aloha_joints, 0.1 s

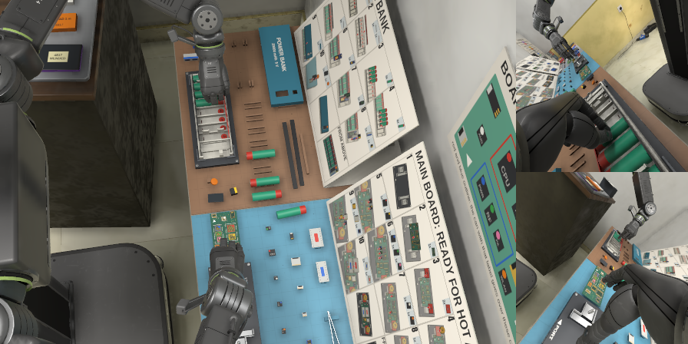R joints 97 52 -118 119 102 -34 -30, 408 -101 935, 0 0 -100, 9 100 0, 81, tips 13 -10 103, 18 89 104, 3 90 105, -11 90 102, -24 88 86. L joints 93 70 -119 93 132 -57 -92, 437 320 890, 0 0 -100, 3 100 0, 0, tips 13 -33 105, 15 -41 105, 5 -37 57, -8 -35 51, -18 -34 46. Torso joints 747. Base. Camera 417 -417 2140, 7 39 -92, 99 -16 1
[1.616, 1.220, -2.082, 1.616, 2.308, -0.987, -1.598, 0.00, 0.013, -0.033, 0.105, 0.015, -0.041, 0.105, 0.005, -0.037, 0.057, -0.008, -0.035, 0.051, -0.018, -0.034, 0.046, 1.700, 0.909, -2.054, 2.079, 1.777, -0.601, -0.524, 1.00, 0.013, -0.010, 0.103, 0.018, 0.089, 0.104, 0.003, 0.090, 0.105, -0.011, 0.090, 0.102, -0.024, 0.088, 0.086, 0.747, 0.000, 0.000, 0.000]

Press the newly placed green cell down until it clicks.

[1.671, 1.263, -2.072, 1.681, 2.268, -0.979, -1.476, 0.01, 0.014, -0.040, 0.103, 0.016, -0.036, 0.103, 0.005, -0.037, 0.057, -0.008, -0.035, 0.051, -0.018, -0.034, 0.046, 1.703, 0.912, -2.055, 2.084, 1.775, -0.601, -0.521, 1.00, 0.013, -0.010, 0.103, 0.018, 0.089, 0.104, 0.003, 0.090, 0.105, -0.011, 0.090, 0.102, -0.024, 0.088, 0.086, 0.747, 0.000, 0.000, 0.000]
